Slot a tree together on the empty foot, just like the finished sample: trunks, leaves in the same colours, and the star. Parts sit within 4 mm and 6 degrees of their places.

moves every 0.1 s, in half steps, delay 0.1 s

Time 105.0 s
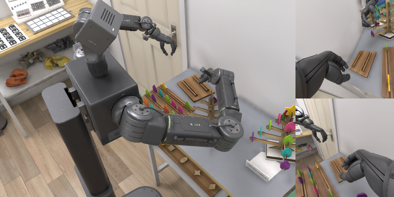C542 R533731529440575528544502590014t511528604i517555605m503555605r490561602l477563592e543700419 L502735591509598481401511510014t510472604i518445605m503446605r490439602l477437592e410668580

R356496532495534502500
R355518523502538501500
R356534516507540499500
R359546509514544499500
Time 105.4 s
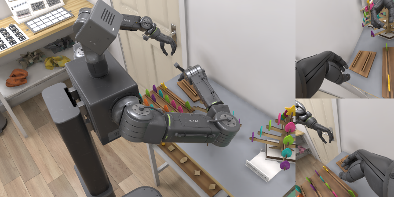C542 R511732534445576535559505580014t511528604i517555605m503555605r490561602l477563592e542702426 L502735591509598481401511510014t510472604i518445605m503446605r490439602l477437592e410668580

R364556505517546498500
R366562501522546498500e382626526
R368564501522544498500e372616523
R377562501520538497500
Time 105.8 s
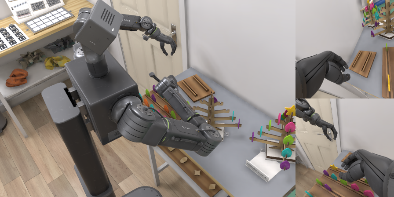C542 R490741536457573553577499564014t511528604i517555605m503555605r490561602l477563592e528721431 L502735591509598481401511510014t510472604i518445605m503446605r490439602l477437592e410668580

R389558500517532498500
R404552501513522498500
R418544502508514498500
R436536502e442522515
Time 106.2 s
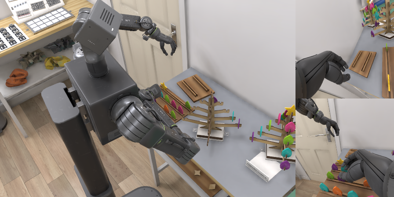C542 R473750537468568566586493550014t511528604i517555605m503555605r490561602l477563592e509735433 L502735591509598481401511510014t510472604i518445605m503446605r490439602l477437592e410668580

R452528502
R470518500
hold
hold
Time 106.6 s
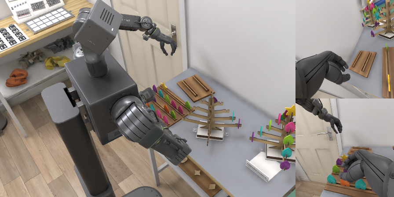C542 R465754538470568567587491548014t511528604i517555605m503555605r490561602l477563592e501738435 L502735591509598481401511510014t510472604i518445605m503446605r490439602l477437592e411668580

hold
hold
Re507494508
Re521486516
Re534476525
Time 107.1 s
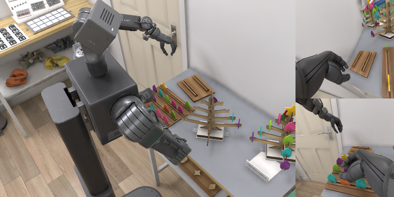C542 R465755538470568567587492548014t511528604i517555605m503555605r490561602l477563592e501738435 L502735591509598481401511510014t510472604i518445605m503446605r490439602l477437592e410668580

R497506505
R492518516e491498518
R482534529499500502500e464508517
R477548540e454510523
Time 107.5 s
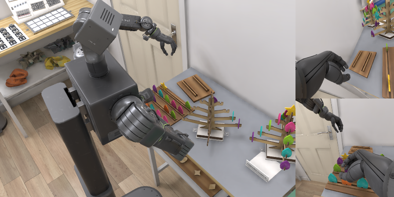C542 R464756539470568567587491548014t511528604i517555605m503555605r490561602l477563592e504735438 L502735591508598481401511510014t510472604i518445605m503446605r490439602l477437592e410668580

R477554540e456506527
R481556535e461502527
R486548527e472500524
R489540517e484496521
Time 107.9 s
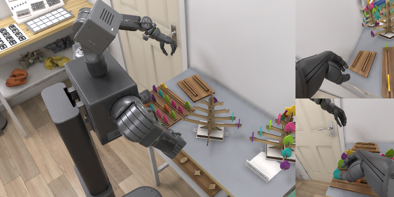C542 R461765546469568567587492548014t511528604i517555605m503555605r490561602l477563592e497737442 L502735591509598481401511510014t510472604i518445605m503446605r490439602l477437592e410668580

R494528508e493494517
hold
hold
hold
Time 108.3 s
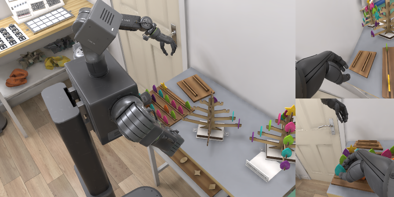C542 R460769548469568567587492548014t511528604i517555605m503555605r490561602l477563592e495736444 L502735591509598481401511510014t510472604i518445605m503446605r490439602l477437592e410668580

hold
Rt500501500i500499500m500499500
Rt501507499i501494500m500493500
hold
Ri500494500m500494500
Rt500502500i500496500
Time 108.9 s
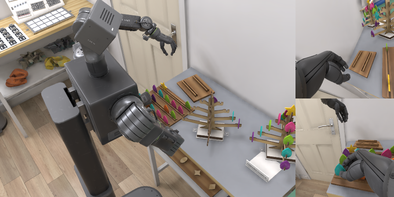C542 R460770548469568567587492548005t512533604i518550605m503550605r490561602l477563592e495736444 L502735591509598481401511510014t510472604i518445605m503446605r490439602l477437592e411668580

Rt500502501m500497500
Rt500503500m500496499
Rt500506499i499496500m501495499
Rt500507497i499495499m501495498
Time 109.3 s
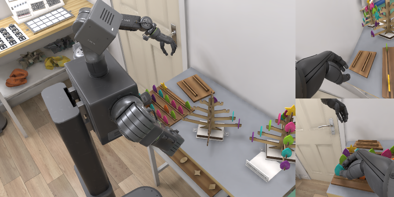C542 R460769548469568567587492548002t512533605i518548605m503547606r490561602l477563592e495736444 L502735591509598481401511510014t510472604i518445605m503446605r490439602l477437592e411668580

Rt500508497i499494499m501495498
Rt500507497m500495497
hold
hold
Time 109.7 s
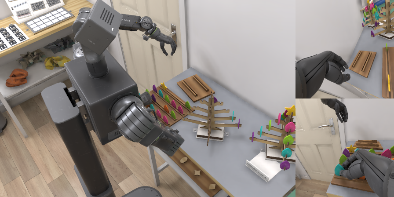C542 R460769548469568567587492548000t512534604i517546606m504547606r490561602l477563592e495736444 L502735591509598481401511510014t510472604i518445605m503446605r490439602l477437592e410668580

R499496497
R499492497
R499486497
R499482497e495504497
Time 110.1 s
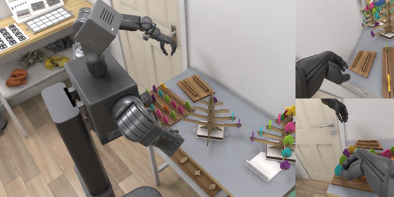C542 R460769548469568567587492548000t512533604i517546606m504546605r490561602l477563592e495736444 L502735591509598481401511510014t510472604i518445605m503446605r490439602l477437592e410668580

R499480497
R501474498
R505452498e502502496
R514426496e512496499
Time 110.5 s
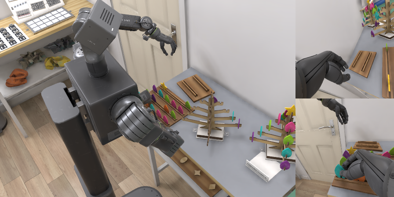C542 R460766548469568567587492548000t512533604i517546606m504546605r490561602l477563592e495736444 L502735591509598481401511510014t510472604i518445605m503446605r490439602l477437592e410668580

R530400495498496499500e534486504
R548384494496490500500e563468513
R572384493492486498500e595448514
R593392491490480497500e610436506
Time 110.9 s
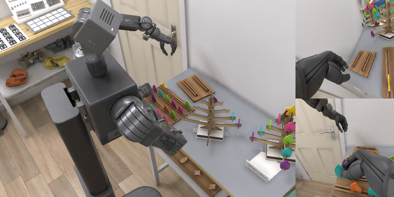C542 R464753548468569565587493550000t512533604i517546606m504546605r490561602l477563592e499735444 L502735591509598481401511510014t510472604i518445605m503446605r490439602l477437592e410668580

R611408486488476496500e617428492
R626426485488474498500e618424479
R635442483488472498500
R641454482489470499500
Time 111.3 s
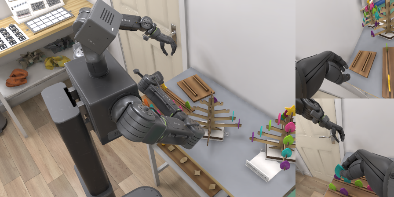C542 R480738546462573557580495560000t512533604i517546606m504546605r490561602l477563592e517725443 L502735591509598481401511510014t510472604i518445605m503446605r490439602l477437592e410668580

R645460477494470499500
R644464472496470500500
R644466463499468502500
R640468454503468504500
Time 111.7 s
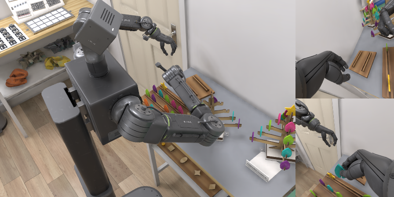C542 R503732543454576546569498572000t512533604i517546606m504546605r490561602l477563592e533712435 L502735591509598481401511510014t510472604i518445605m503446605r490439602l477437592e410668580

R637466441506468506500
R632466430510470507500
R624466419512472507500
R616472410512472507500
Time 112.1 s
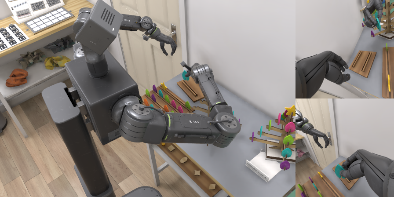C542 R524728535445574538555498584000t511533604i517546606m504546605r490561602l477563592e543700423 L502735591509598481401511510014t510472604i518445605m503446605r490439602l477437592e410668580

R608486403512474507500
R597504402512476507500
R579532415511480506500
R561554432507486504500
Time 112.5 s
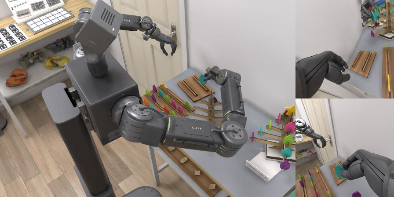C542 R542725520437570534543495590000t511533604i517546606m504546605r490561602l477563592e544699411 L502735591509598481401511510014t510472604i518445605m503446605r490439602l477437592e410668580

R540568454
R523568469502496501500
R511560483
R503546490
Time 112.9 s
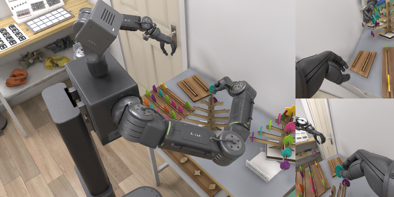C542 R551735511434568533538492592000t511533604i517546606m504546605r490561602l477563592e541706407 L502735591509598481401511510014t510472604i518445605m503446605r490439602l477437592e410668580

R500528496
hold
hold
R499502497
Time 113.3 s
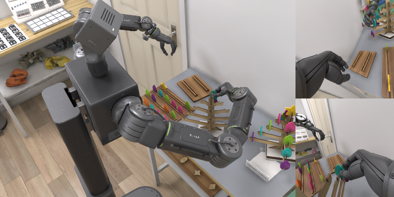C542 R551740511434568533537492592000t511533604i517546606m504546605r490561602l477563592e540708408 L502735591509598481401511510014t510472604i518445605m503446605r490439602l477437592e410668580

R499500497
hold
hold
R502500496504494509500
R505500496509490518500
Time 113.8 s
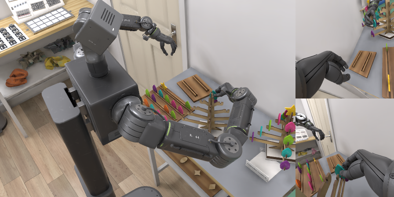C542 R551740511434568532537492592000t511533604i517546606m504546605r490561602l477563592e540708408 L502735591509598481401511510014t510472604i518445605m503446605r490439602l477437592e410668580

R505500496509490518500
R502500496507494513500
R499504497
R499508497
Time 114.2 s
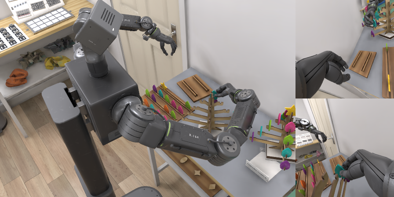C542 R552740511427561532534492594000t511533604i517546606m504546605r490561602l477563592e539710411 L502735591509598481401511510014t510472604i518445605m503446605r490439602l477437592e410668580

R499514497
R499520497
R499522497
R497522496
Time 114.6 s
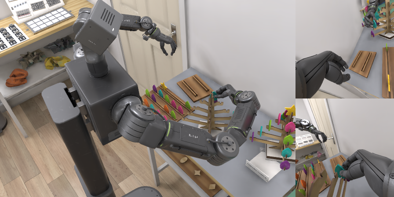C542 R552742511426560532534491594000t511533604i517546606m504546605r490561602l477563592e538711412 L502735591509598481401511510014t510472604i518445605m503446605r490439602l477437592e410668580

R497518496
R497514496
hold
hold
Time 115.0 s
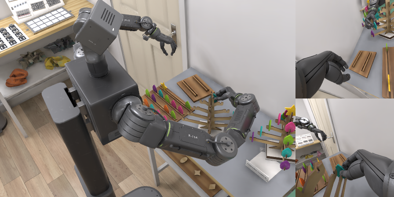C542 R552746511426560532534491594000t511533604i517546606m504546605r490561602l477563592e537712413 L502735591509598481401511510014t510472604i518445605m503446605r490439602l477437592e410668580

hold
R499500497
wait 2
Rt499494500i500506501m500507500
Rt498489499
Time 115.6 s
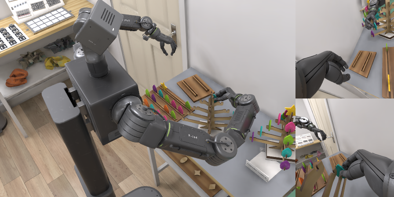C542 R552746511426560532534491594000t511533604i517546606m504546605r490561602l477563592e537712413 L502735591509598481401511510014t510472604i518445605m503446605r490439602l477437592e410668580

Rt499490498i499506500m501507499
Rt499494500i500506500m500507500
Rt500501501m500503501
Rt500504501i501502499
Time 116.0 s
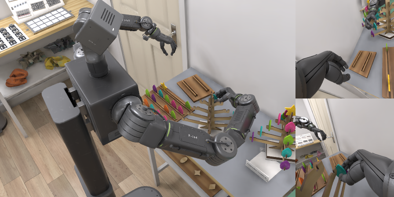C542 R552746511426560532534491594017t510524603i517552606m504554604r490561602l477563592e537712413 L502735591509598481401511510014t510472604i518445605m503446605r490439602l477437592e410668580

hold
Rm500499500
hold
hold
R511486492
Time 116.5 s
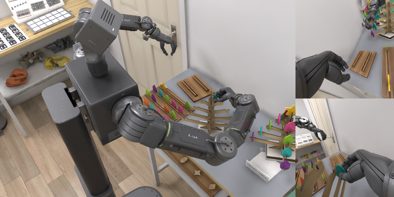C542 R552746511427560532534491594015t510527604i518554605m504555605r490561602l477563592e537712413 L502735591509598481401511510014t510472604i518445605m503446605r490439602l477437592e410668580

R525472486
R541450483500502500500
R544430485500506500500
R529406502498510499500e526454489
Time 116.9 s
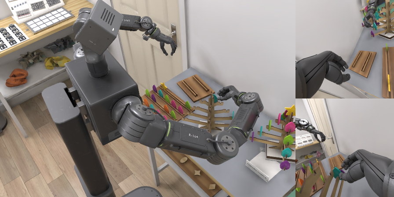C542 R556742509427560532534492594014t510527604i518554605m504555605r490561602l477563592e538711413 L502735591509598481401511510014t510472604i518445605m503446605r490439602l477437592e410668580

R505390521497516496500e527448483
R470390543497522496500e525448482
R440400559497526496500
R412418569497528496500
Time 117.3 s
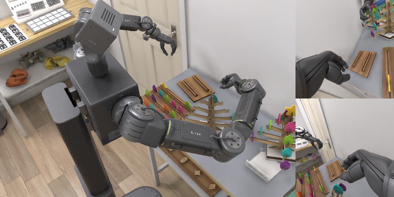C542 R557726513431562537542493590014t510528604i518554605m504555605r490561602l477563592e542703410 L502735591508598481401511510014t510472604i518445605m503446605r490439602l477437592e410668580

R396436569496530495500
R380462563497532494500
R370488553498532495500
R366518540500532496500
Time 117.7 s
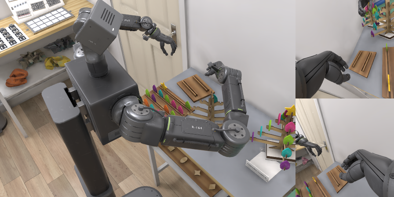C542 R541717525440566546557494582014t510528604i518554605m504555605r490561602l477563592e546695410 L502735591509598481401511510014t510472604i518445605m503446605r490439602l477437592e410668580

R366540526500532496500
R374562515500534496500
R383574508500536496500
R387582504498536495500
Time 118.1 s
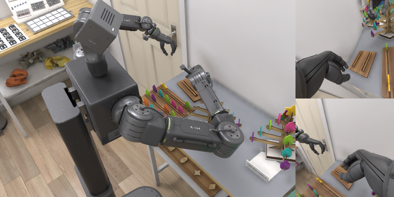C542 R520724530451568554570494572014t510528604i518554605m504555605r490561602l477563592e543702415 L502735591509598481401511510014t510472604i518445605m503446605r490439602l477437592e410668580

R389586500498534495500
R391586501498532495500
R392586504497528496500
R399580508497524496500e404578535
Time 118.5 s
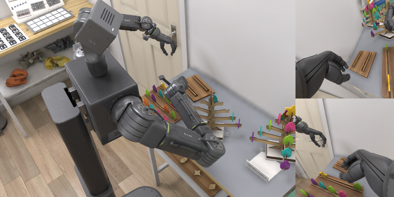C542 R503738531463570561581492558014t510528604i518554605m504555605r490561602l477563592e529722420 L502735591509598481401511510014t510472604i518445605m503446605r490439602l477437592e410668580

R407572509497520496500e414562534
R419560512
R431550511501508498500
R445538509
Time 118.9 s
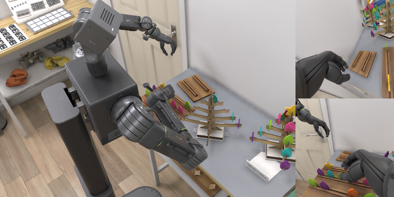C542 R489750533470571564586492550014t510528604i518554605m504555605r490561602l477563592e515733425 L502735591509598481401511510014t510472604i518445605m503446605r490439602l477437592e410668580

R460530508
R473518504
hold
hold
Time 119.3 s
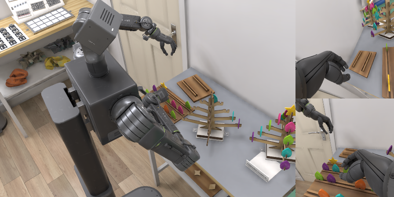C542 R482755534471571564587491548014t510528604i518554605m504555605r490561602l477563592e507737427 L502735591509598481401511510014t510472604i518445605m503446605r490439602l477437592e410668580

hold
hold
R495512509
R489526521
R481544535
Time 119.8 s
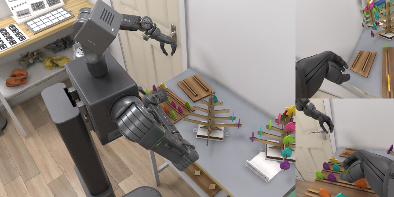C542 R482756535471571564587491548014t510528604i518554605m504555605r490561602l477563592e507737427 L502735591509598481401511510014t510472604i518445605m503446605r490439602l477437592e410668580

R477552540e470502539
R478558538
R481556531498500499500
R489546521
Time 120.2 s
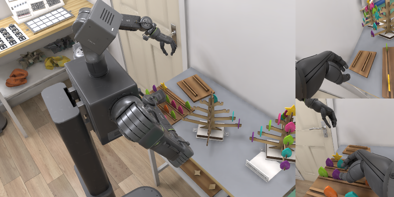C542 R479764542471571564587491548014t510528604i518554605m504555605r490561602l477563592e503738432 L502735591509598481401511510014t510472604i518445605m503446605r490439602l477437592e410668580

R493536512
R497522505
R497510501
hold
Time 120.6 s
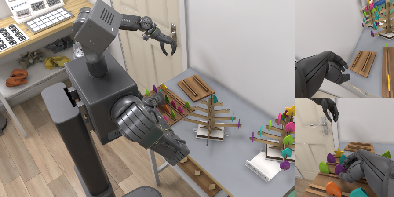C542 R478770544472572564587491549014t510528604i518554605m504555605r490561602l477563592e499738435 L502735591509598481401511510014t510472604i518445605m503446605r490439602l477437592e410668580

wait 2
Rt501507500i500494500m499493500
hold
Ri500494500m500493500
Ri500496500
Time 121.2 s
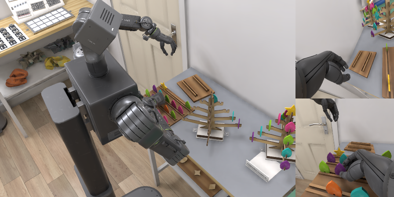C542 R478770544472572564587492548006t511532604i518550606m503550606r490561602l477563592e499738435 L502735591509598481401511510014t510472604i518445605m503446605r490439602l477437592e410668580

Rt500502500
Rt500504499m500497499
Rt501505498i500498499m500496498
Rt501507497i500497498
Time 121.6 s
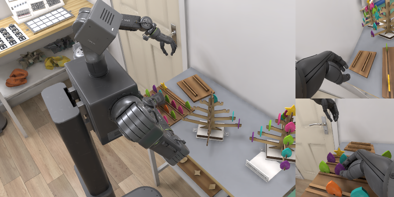C542 R478770544472572564587492548002t511533604i518548606m503548606r490561602l477563592e499738435 L502735591509598481401511510014t510472604i518445605m503446605r490439602l477437592e410668580

Rt501507497m500495497
Rt502509496i500496498
Rt502510496i499496499
hold
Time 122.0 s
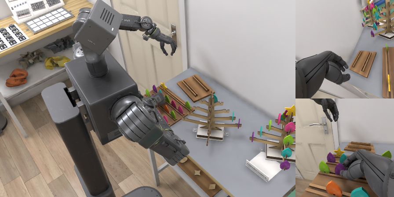C542 R478770544472572564587492549000t511534604i518547605m503547605r490561602l477563592e499738435 L502735591509598481401511510014t510472604i518445605m503446605r490439602l477437592e410668580

hold
R499496497
R499492497
R499486497
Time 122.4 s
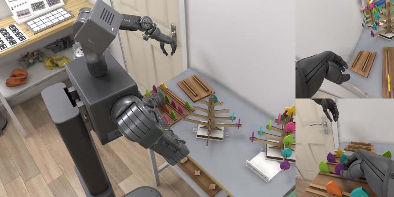C542 R478770544472572564587491549000t511535603i517547605m503547605r490561602l477563592e499738435 L502735591509598481401511510014t510472604i518445605m503446605r490439602l477437592e410668580

R499484497
R502480496
R503474495
R511452488e526490498
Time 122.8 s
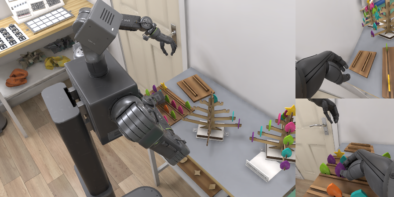C542 R478768544472572564587491549000t511535603i517548605m503547605r490561602l477563592e499738435 L502735591509598481401511510014t510472604i518445605m503446605r490439602l477437592e410668580

R519428481502498501500e541484495
R533402472502494501500e560476489
R541384465500490500500e572470484
R549374458500488500500e580460481
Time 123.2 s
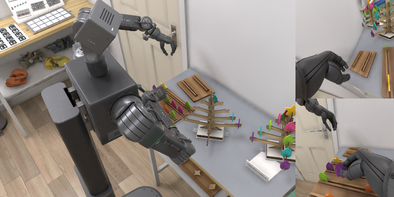C542 R481756541470571564586492550000t512535603i517548605m503547605r490561602l477563592e505736434 L502735591509598481401511510014t510472604i518445605m503446605r489439602l477437592e410668580

R554368454500486500500e585452480
R558368449500484500500e588444474
R561368449500482500500e589438473
R564370448500482500500e588430470
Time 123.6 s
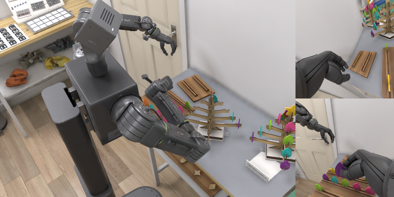C542 R490736535466571561583492556000t512535603i517548605m503547605r490561602l477563592e518730430 L502735591509598481401511510014t510472604i518445605m503446605r490439602l477437592e410668580

R565370446500480500500e587424464
R567372442500480500500e582418457
R568374439500480500500e577412448
R571380434500480500500e570410435
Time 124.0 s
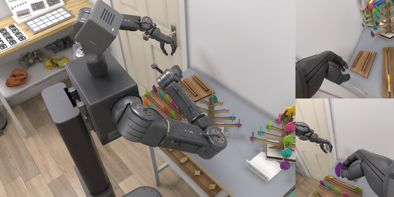C542 R500716526460572557577492564000t512535603i517548605m503547605r490561602l477563592e531718425 L502735591509598481401511510014t510472604i518445605m503446605r490439602l477437592e410668580

R572386427502478501500e562410422
R578398417502478501500
R581412407502478501500
R583436395502478501500
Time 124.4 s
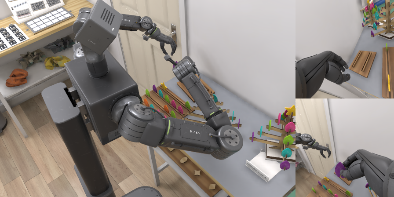C542 R512699515454572552569492572000t512535603i517548605m503547605r490561602l477563592e542705413 L502735591509598481401511510014t510472604i518445605m503446605r490439602l477437592e410668580

R582462383502478501500
R578498378500478500500
R572530377500480500500
R561560381502480501500
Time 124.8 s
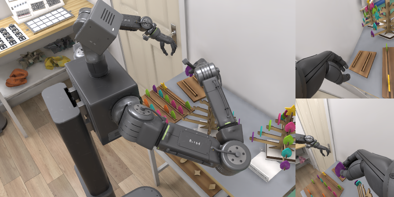C542 R525694497448572546560492580000t512535603i517548606m503547605r490561602l477563592e542696392 L502735591509598481401511510014t510472604i518445605m503446605r490439602l477437592e410668580

R553582388502480501500
R544598395502482501500
R540608399500482500500
R534614405500484500500
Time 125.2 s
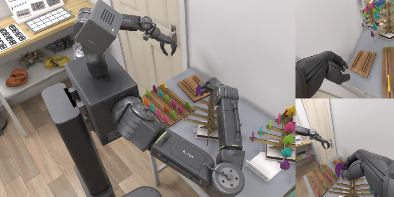C542 R533707480443571541551491586000t512535603i517548606m503547605r490561602l477563592e533694371 L502735590509598481401511510014t510472604i518445605m503446605r490439602l477437592e410668580

R529618411498484499500
R524620420498484499500
R518622428498484499500
R510618442500486500500
